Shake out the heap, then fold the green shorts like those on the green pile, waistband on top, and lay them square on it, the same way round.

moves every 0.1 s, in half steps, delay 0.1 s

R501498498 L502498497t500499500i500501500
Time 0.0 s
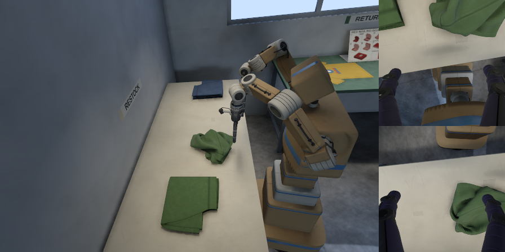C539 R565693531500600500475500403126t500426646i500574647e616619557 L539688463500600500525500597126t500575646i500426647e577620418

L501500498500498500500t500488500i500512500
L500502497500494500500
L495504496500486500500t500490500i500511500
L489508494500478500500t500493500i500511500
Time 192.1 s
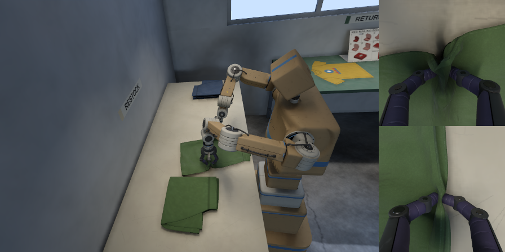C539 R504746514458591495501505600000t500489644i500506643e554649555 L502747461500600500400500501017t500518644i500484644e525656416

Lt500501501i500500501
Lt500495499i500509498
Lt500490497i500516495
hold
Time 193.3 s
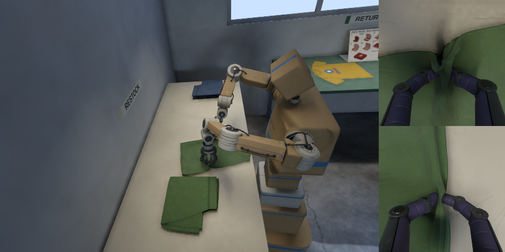C539 R504746514458591495501506600000t500489644i500506643e554649555 L501747461500600500400500501005t500512643i500491644e525656416

Lt500475486i500535476
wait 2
R501494498 L504500495
R501488498 L504496495
R501480498497500500500 L502488497
R500472500496500499500 L502480497
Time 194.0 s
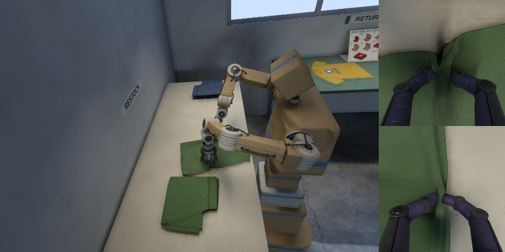C539 R504746514458591495501506600000t500489644i500506643e554648555 L502746461500600500400500501004t500512643i500491643e525656416

R502466501494500498500 L502472497
R502464501494500498500 L502470497
R502464501494500498500 L504470498
R500464500495500496500 L502470497
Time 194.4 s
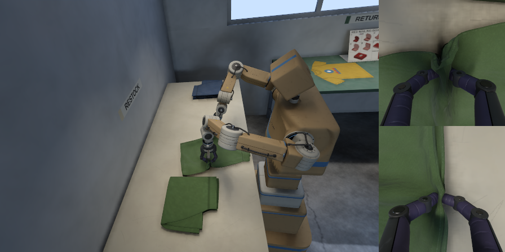C539 R504739514459591492501510600000t500489644i500506643e556645559 L501742460500600500400500501004t500511643i500491643e526653415

R500464500495500496500 L502470497e506480505
R500466500494500498500 L502470497e509472507
R502466501494500498500 L503472500
R502470501494500498500 L503474500
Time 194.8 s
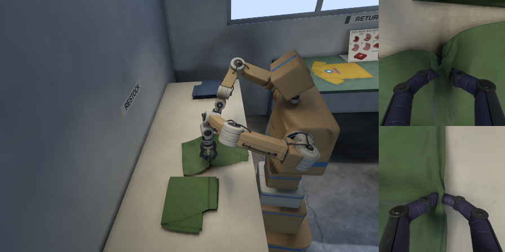C539 R503732514461591488501514599000t500489644i500506643e559641562 L501736460500600500400500501004t500511643i500491643e527648415

R500478500 L502480497
R500484500498500499500 L502488497
L502494497
hold
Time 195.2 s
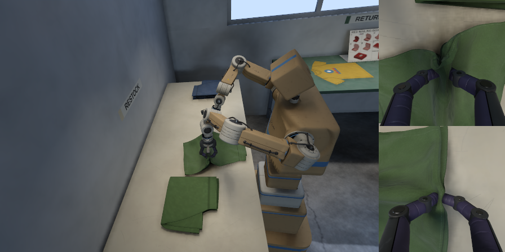C539 R503728515462591485501517599000t500489644i500506643e561639563 L501732460500600500400500501004t500511643i500491643e528645415

hold
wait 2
R502498497
hold
hold
